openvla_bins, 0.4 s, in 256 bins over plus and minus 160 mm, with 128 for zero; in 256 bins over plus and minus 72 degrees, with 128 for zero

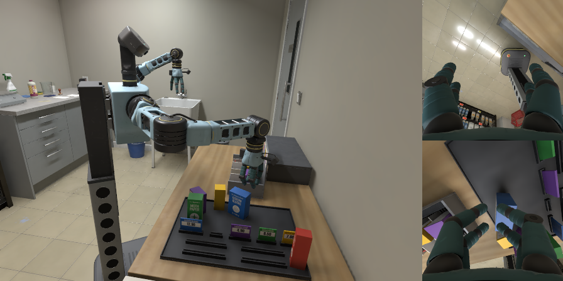R 149 156 868, -3 93 37, -56 30 -77, 13, tips 19 -16 131, 19 14 131, -19 15 131, -19 -14 131. L -222 -329 1500, -4 94 34, 42 32 -85, 112, tips 19 66 131, 19 -66 131, -19 -66 131, -19 66 131. Base. Camera 1431, 4 -94 -34

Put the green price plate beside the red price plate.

148 177 61 127 100 118 32 128 128 128 128 128 128 128 128 128 128 128 128 128 128 128 128 128 128 255 128 128 128 128 128 128 128 128 128 128 128 128 128 128 128
